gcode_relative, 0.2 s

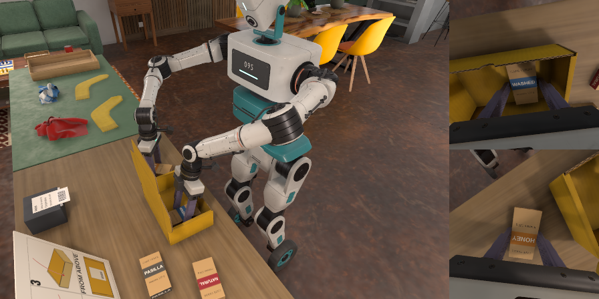R 502 -151 23, -1 0 -100, 70 72 -1, 61. L 537 123 28, 27 -2 -96, 9 100 0, 73. Base. Camera 805 728 818, -47 -63 -62, -80 60 0

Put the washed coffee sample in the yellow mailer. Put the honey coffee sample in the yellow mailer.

T1 G91 G1 X-1.1 Y2.2 Z41.2 A0.2 B-0.4 C3.0 S57.0
T2 G91 G1 X0.2 Y0.0 Z42.4 A0.0 B0.0 C0.0 S88.2
